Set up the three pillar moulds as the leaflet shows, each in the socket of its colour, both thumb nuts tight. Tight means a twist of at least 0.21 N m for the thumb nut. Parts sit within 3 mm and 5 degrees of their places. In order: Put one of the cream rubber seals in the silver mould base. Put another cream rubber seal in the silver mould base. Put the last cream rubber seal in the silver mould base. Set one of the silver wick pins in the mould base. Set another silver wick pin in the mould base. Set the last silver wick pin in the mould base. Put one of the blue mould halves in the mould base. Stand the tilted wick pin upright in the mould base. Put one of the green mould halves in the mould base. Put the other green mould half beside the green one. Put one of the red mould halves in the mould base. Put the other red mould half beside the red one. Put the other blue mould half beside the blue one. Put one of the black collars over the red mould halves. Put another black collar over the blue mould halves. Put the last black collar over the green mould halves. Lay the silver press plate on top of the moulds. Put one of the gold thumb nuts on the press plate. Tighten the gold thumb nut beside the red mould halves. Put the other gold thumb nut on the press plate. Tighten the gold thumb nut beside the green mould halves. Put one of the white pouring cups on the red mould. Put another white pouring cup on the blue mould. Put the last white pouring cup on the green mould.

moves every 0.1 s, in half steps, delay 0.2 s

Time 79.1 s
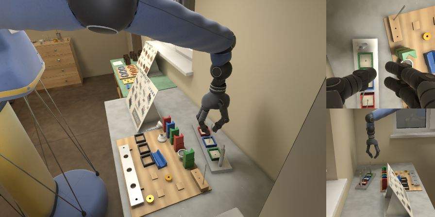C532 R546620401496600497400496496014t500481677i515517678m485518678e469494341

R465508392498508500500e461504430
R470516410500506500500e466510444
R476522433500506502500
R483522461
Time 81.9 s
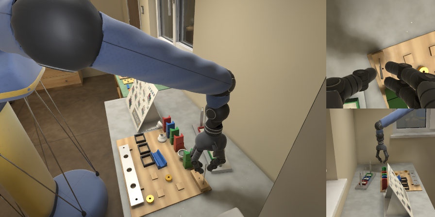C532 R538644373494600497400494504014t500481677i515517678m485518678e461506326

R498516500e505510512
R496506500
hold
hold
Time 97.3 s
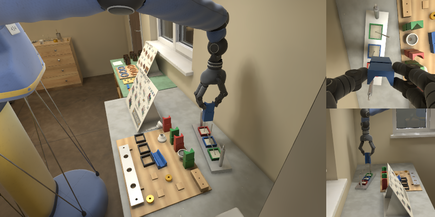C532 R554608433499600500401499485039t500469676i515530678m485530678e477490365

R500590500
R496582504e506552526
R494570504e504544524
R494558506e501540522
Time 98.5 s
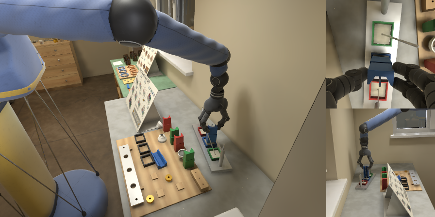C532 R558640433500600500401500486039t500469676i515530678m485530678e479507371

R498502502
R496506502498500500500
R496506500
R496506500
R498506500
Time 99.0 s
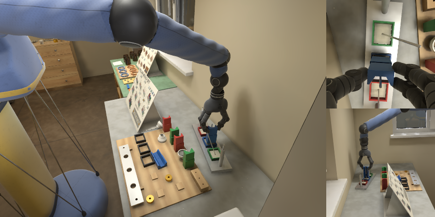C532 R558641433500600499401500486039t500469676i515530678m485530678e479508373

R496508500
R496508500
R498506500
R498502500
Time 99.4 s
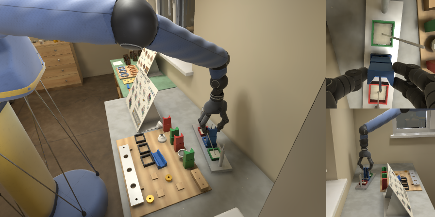C532 R558644433500600499401500486039t500469676i515530678m485530678e479510373

hold
R496496500
hold
hold
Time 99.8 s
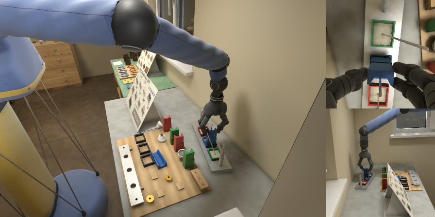C532 R558645433500600499401500486039t500469676i515530678m485530678e479510373

Rt500506499i500495499m500495499
Rt500499500i500499500m500499500
Rt500499500i500502500m500502500
Rt500498500i500503500m500503500
Rt500497500i500504500m500504500
Rt500496500i500504500m500504500
hold
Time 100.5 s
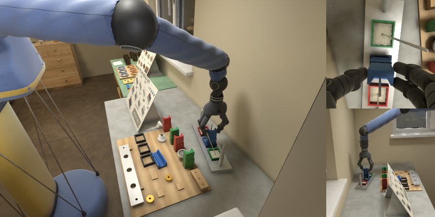C532 R558645433500600499401500486044t500466677i515533678m485533678e479510373

hold
hold
hold
hold
hold
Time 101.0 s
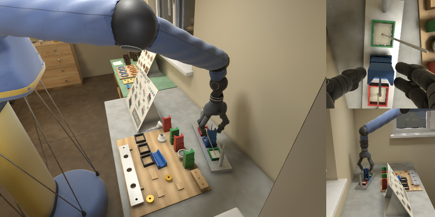C532 R558645433500600499401500486051t500463677i515536678m485536678e479510373

R498490500
R498478502
R494458498498502496500
R486438493495502492500
R471426480493500484500t500509500i500491500m500491500
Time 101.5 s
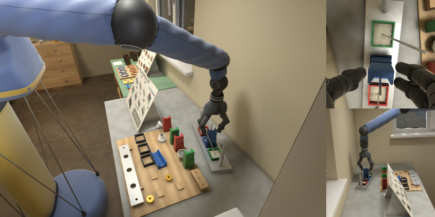C532 R558643433500600499401500486051t500463677i515536678m485536678e479508372

R454424467490500475500t500512500i500487500m500488500
R443438456488500469500t500513500i500487500m500487500
R441460456488502469500t500508500e475466427
R454486467488502475500t500505499i500496499m500496499
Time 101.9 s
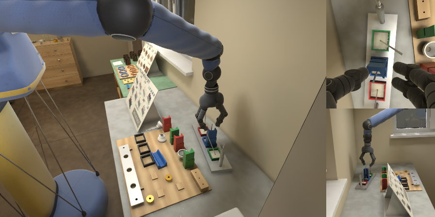C532 R552628427515599493402514486033t500472677i515527679m485527678e475497354

R473502482493500484500t500503500i500496500m500496500
R486508493495500492500t500503499i500497499m500497499
Rt500507497i500494498m500494498
R496498500t500502500i500499500m500499500
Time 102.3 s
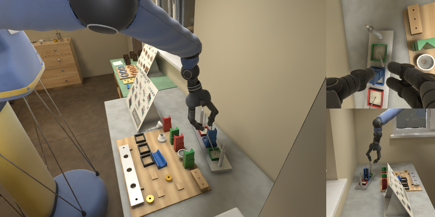C532 R544626421531594487405529485019t500479677i515520678m485520678e472495347

Rt500504499i500496499m500497499
Rt500498502i500501501m500500501
Rt500502500i500498500m500498500
Rt500498501i500501501m500501501
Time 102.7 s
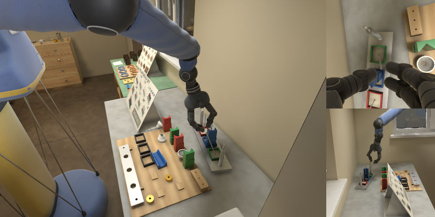C532 R544627420531594486405529486011t500483675i515516677m485517677e472495347

R498502504498500500500
R499508508496500498500
R501518510494500496500
R505526510492502497500
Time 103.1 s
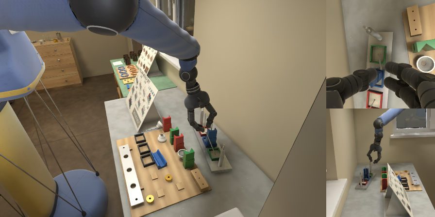C532 R544627420531594486405529485013t500482676i515517678m485517678e473496349

R508536505492502497500
R512544501494500496500
R516550495
R517550491
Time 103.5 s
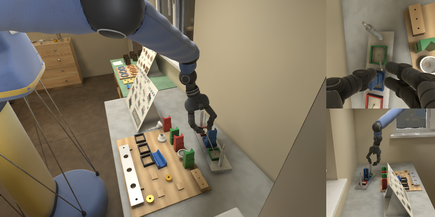C532 R546634422533592480406530485014t500481676i515517678m485517678e475500356

R515548491e505530522
R516540493e505524520
R510530495e503524514
R506518496e500522506
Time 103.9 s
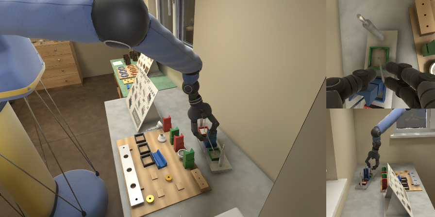C532 R551646420533592480406530484014t500481676i515517678m485518678e476505360

R502508498e500516506
R500502500e500510502
Re500508502
hold
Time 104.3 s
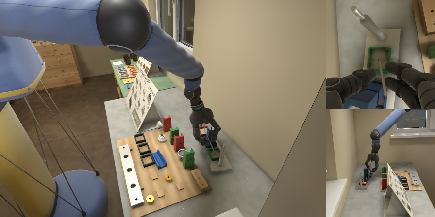C532 R552650419533592480406530484014t500481676i515517678m485518678e476508360

hold
R496498504494502498500t500504500i500495500m500495500
R495500508490502497500
R495500510t500505500i500495500m500495500
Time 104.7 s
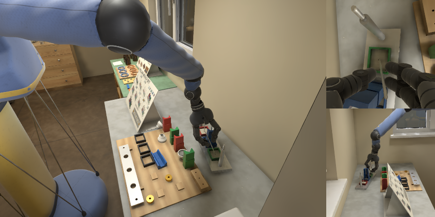C532 R552650419534592479406531484012t500482676i515516678m485517678e477508361

R496498504t500504500i500495500m500495500
Rt500504500i500495500m500495500
Rt500504500i500495500m500495500
Rt500501500i500499500m500499500
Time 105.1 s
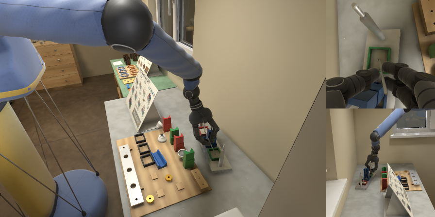C532 R552650420535591476406531484000t500488676i515510678m485510678e477508364

Rt500503499i500497499m500498499
R498496502
R502494500502500502500t500504498i500496498m500497499
R504492498505500508500t500503499
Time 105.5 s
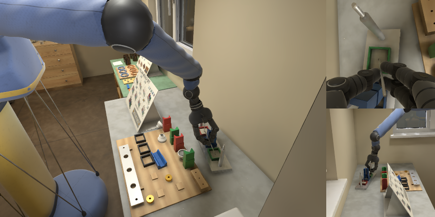C532 R552650421534591476406531484000t500490676i515508678m485507677e477508364

R508492493507500512500
R510492493507500516500i500497499
R512490493509500517500
R514488493509500519500
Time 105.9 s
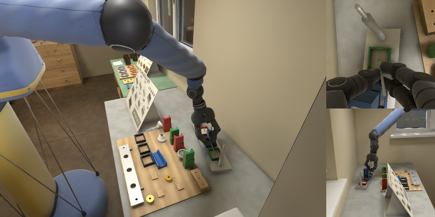C532 R553650419527594479404525485000t500490676i515508678m485506677e477508363

R515490491511500519500
R515492491511500519500
R513492491511502519500
R514492493509500519500
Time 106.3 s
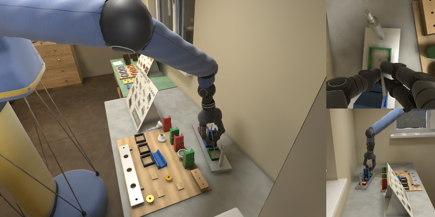C532 R556648418514598486402512486000t500491676i515508678m485506677e477509363

R515494491509500517500
R514494493509500515500
R510496493507500514500
R506496496505500510500
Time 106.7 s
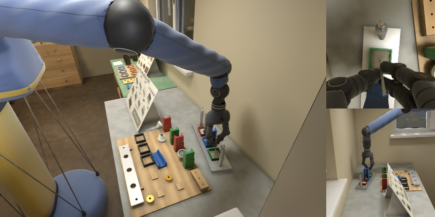C532 R559648416501600494401500487000t500491676i515508678m485506677e478511367

R502496498502500506500
hold
hold
hold
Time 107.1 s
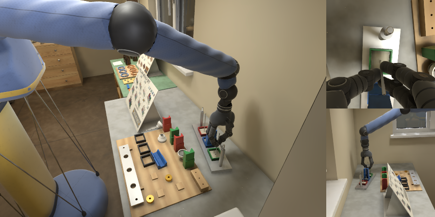C532 R561648416496600496401495486000t500491676i515508678m485506677e478512370

hold
R496498502
R496500502
hold
R496498500
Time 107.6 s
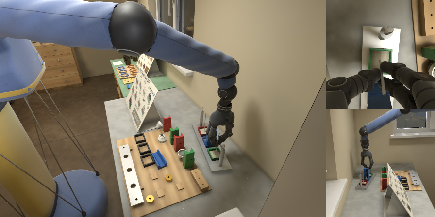C532 R560648416496600496401495486000t500491676i515508678m485506677e479512370

R496498500
hold
hold
hold
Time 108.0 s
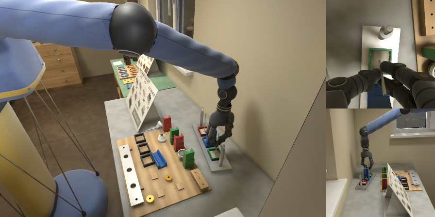C532 R560649416496600496401495486000t500491676i515508678m485506677e478512370

R496500502
R496502500
R496506500
R498506500
R498504502
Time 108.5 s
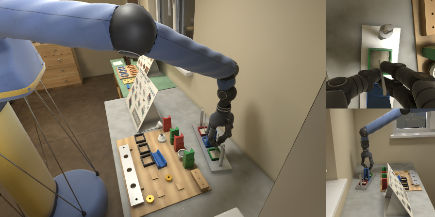C532 R560650416496600496401495486000t500491676i515508678m485506677e478513371

R498502502
hold
R496498500
hold
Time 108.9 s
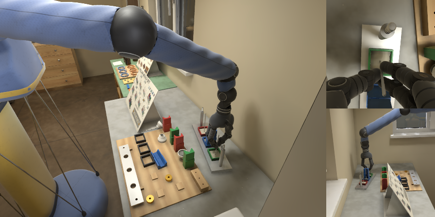C532 R560651416496600496401495486000t500491676i515508678m485506677e479514371

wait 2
Rt500501500i500498500
Rt500499500i500499500
Rt500498500i500502500m500502500
R496496500t500497500i500503500m500503500
Rt500496500i500505500m500505500
Rt500492500i500508500m500509501
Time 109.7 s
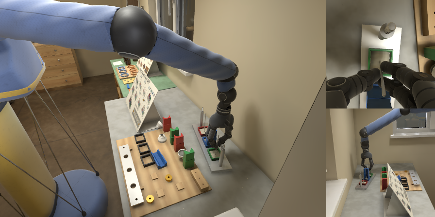C532 R560651416496600496401495486000t500488676i515509678m485507677e478514371

Ri500508500m500509501
Rm500507501
hold
Rm500502500
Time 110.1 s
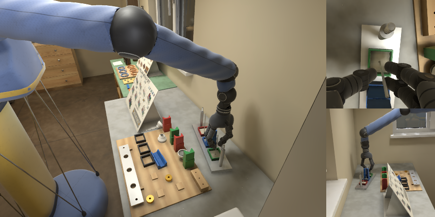C532 R560651416496600496401495486014t500481676i515518678m485516678e478514371

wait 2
R496488502
R496474502
R494452502t500491500i500508500m500509500
R490426505t500483500i500516500m500517500
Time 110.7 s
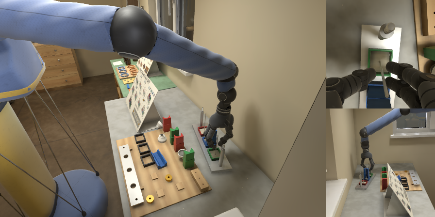C532 R560650416496600496401495486016t500481676i515519678m485518678e478513370

R475410514500498500500t500481500i500519500m500519500
R457406523502494500500e496444466
R434424532502492500500
R411450544502488500500
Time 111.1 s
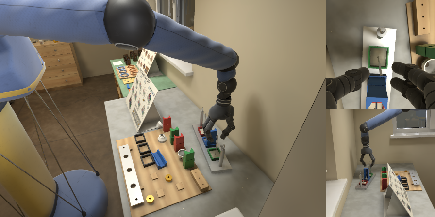C532 R557635417497600496401496485050t500463676i515535679m485535678e477502362

R393480555502486500500
R384502562502486500500
R382518562504484500500
R384526562504484500500e495514490
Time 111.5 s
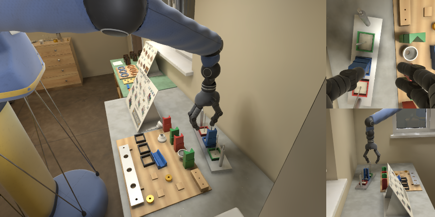C532 R539627427499600497403498477057t500460676i515539678m485539678e474497353

R395534553504486502500e500518500
R413538544502490502500e503526508
R440540530502492502500e503530508
R465534518e503526508
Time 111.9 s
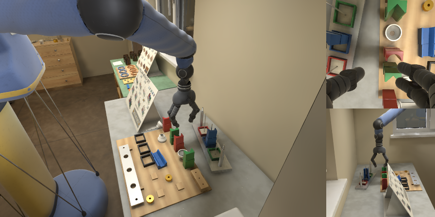C532 R515634439500600499406500466057t500460676i515539678m485539678e474500352

R482524507e500516504
R494504504502500500500e500510500
Re500504500
hold
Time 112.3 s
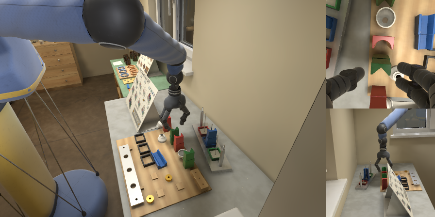C532 R510639441500600500407500464057t500460676i515539678m485539678e474503353

hold
hold
R498508500
R498522500
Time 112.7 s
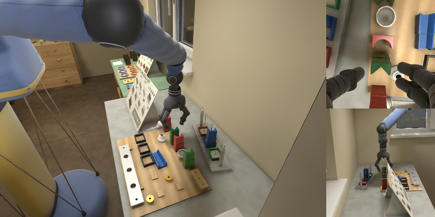C532 R510640442500600500407500464057t500460676i515539678m485539678e474503352

R496536500500502500500
R496544500
R496550502
R496552500
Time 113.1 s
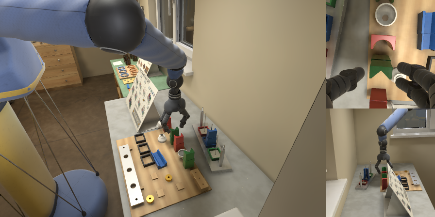C532 R510647441499600500406500465057t500460676i515539678m485539678e474508354

R496546500
R498538500
R498524502
R498514500e503506510
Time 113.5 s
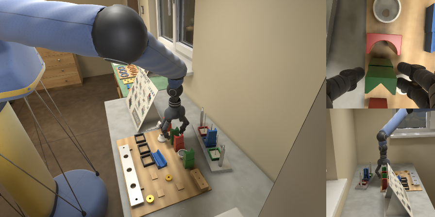C532 R510657442499600500406499465057t500460676i515539678m485539678e475514356

Re503502508
R498498502
hold
Rt500504500i500495500m500496500
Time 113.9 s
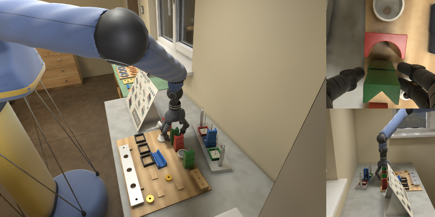C532 R510659442500600500406500465057t500460676i515539678m485539678e475514357

Rt500505500i500494500m500495500
Ri500494500m500495500
Rt500505500i500494500m500495500
Rt500501500i500499499m500499500
Rt500503499i500497499m500498499
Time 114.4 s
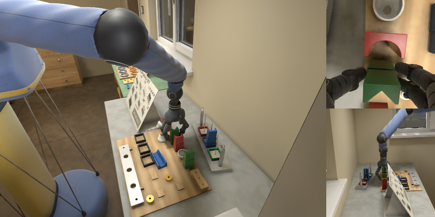C532 R510659442500600500406500465046t500465677i515533679m485533678e475514357

Rt500508498i500493498m500494498
Rt500513496i500489497m500490497
hold
Rt500513497i500488497m500490498
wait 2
R498482500
R498466500
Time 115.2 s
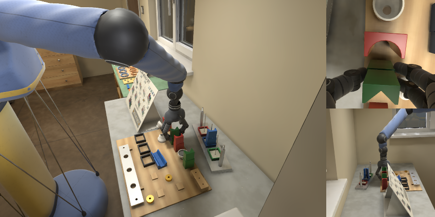C532 R510659442500600500406500465043t500467676i515532678m485532677e475514357

R498442502500502500500
R498422500500506500500
R506402498500514500500
R510394495498524500500e495452480
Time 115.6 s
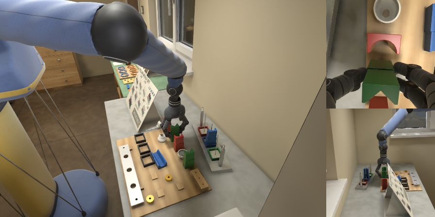C532 R510647441500600501405500468043t500467676i515532678m485532677e474509354

R520396495498540500500
R527412490498554500500
R535434484500568500500
R537454484500576500500
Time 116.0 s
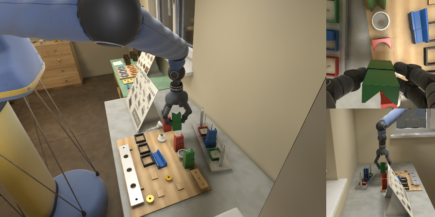C532 R514630440501600500400501493043t500467676i515532678m485532677e473501349

R537468482500578500500
R539474483500580500500
R539478481498580500500e503490508
R537480482498580500500e505470516
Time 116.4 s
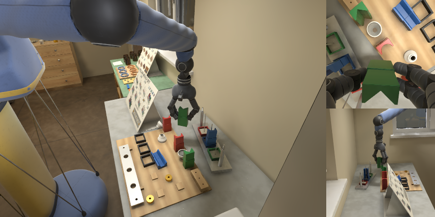C532 R523622436500600501412500547043t500467676i515532678m485532677e472501346

R539478483498578498500
R539480481500580498500
R537484482500580498500e503494508
R537484480500580498500
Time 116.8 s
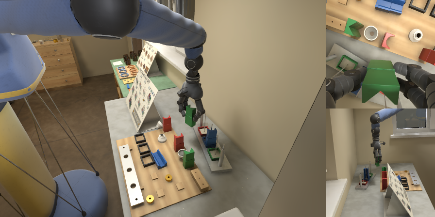C532 R531619432500600500452500588043t500467676i515532678m485532677e472498347

R539480483500580498500
R537488482498580500500e507492518
R539486481498580500500e510478525
R539484483498578498500e507492518
